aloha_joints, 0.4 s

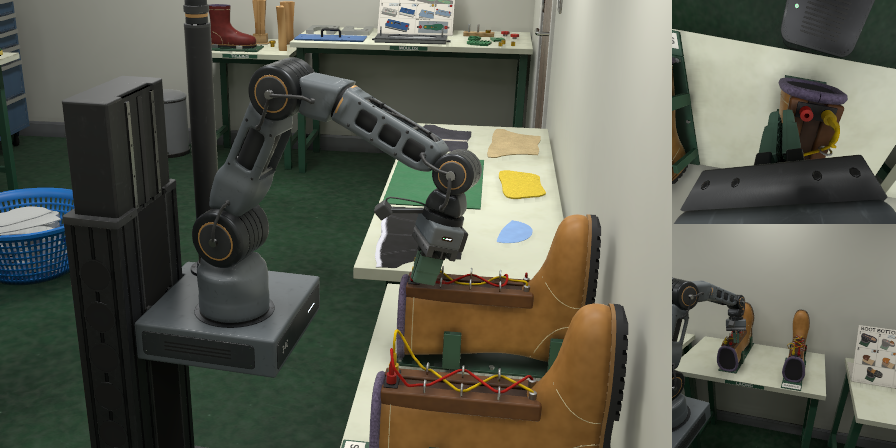R joints 10 16 98 -9 78 -32, 453 -100 173, -24 -12 -96, -42 91 -1, 3. Torso joints 369. Base. Camera 668 -1458 799, -25 90 -36, 96 26 0
[0.175, 0.286, 1.719, -0.163, 1.355, -0.556, 0.03, 0.369, 0.000, 0.000, 0.000]

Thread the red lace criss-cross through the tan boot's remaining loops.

[0.190, 0.310, 1.643, -0.096, 1.555, -0.229, 0.00, 0.369, 0.000, 0.000, 0.000]
